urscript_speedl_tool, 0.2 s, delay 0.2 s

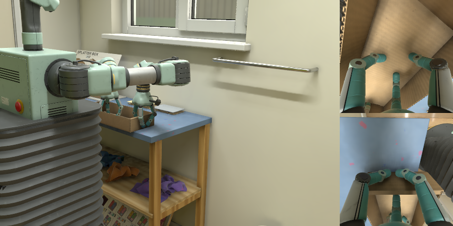R -111 460 1521, -1 100 1, -95 -1 -33, 21, tips 0 -23 146, 12 0 146, -18 11 147. L -283 467 1673, 0 100 1, -32 -1 95, 55, tips 0 39 146, 29 -17 145, -29 -17 145. Base. Camera 483, 1 26 97, 100 -2 0

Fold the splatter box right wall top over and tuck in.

speedl(in_tool([0.007, -0.004, -0.004, -0.11, -0.19, 0.01]), a=5) # right
rq_move(251) # right
set_thumb([0.000, 0.000, 0.000]) # right
set_index([-0.005, -0.005, 0.001]) # right
set_middle([0.014, -0.008, 0.000]) # right
speedl(in_tool([-0.001, -0.002, -0.001, 0.00, 0.00, 0.00]), a=5) # left
rq_move(141) # left
set_thumb([0.000, 0.000, 0.000]) # left
set_index([0.000, 0.000, 0.000]) # left
set_middle([0.000, 0.000, 0.000]) # left
set_base([0.000, 0.000, 0.00])
